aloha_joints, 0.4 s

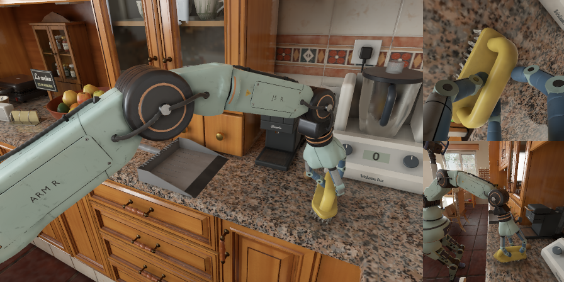R joints 33 50 51 -1 50 56, 611 -429 982, 27 -27 -92, 0 -96 29, 37, tips 0 -15 148, 28 17 146, -26 17 147. Torso joints 271. Camera -37 -436 1418, 77 43 -46, 47 -88 -4
[0.579, 0.879, 0.891, -0.018, 0.869, 0.979, 0.26, 0.000, -0.015, 0.148, 0.028, 0.017, 0.146, -0.026, 0.017, 0.147, 0.271]

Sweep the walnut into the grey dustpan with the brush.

[0.539, 0.890, 0.864, -0.131, 0.773, 0.932, 0.16, 0.000, -0.010, 0.147, 0.031, 0.012, 0.147, -0.027, 0.010, 0.145, 0.271]
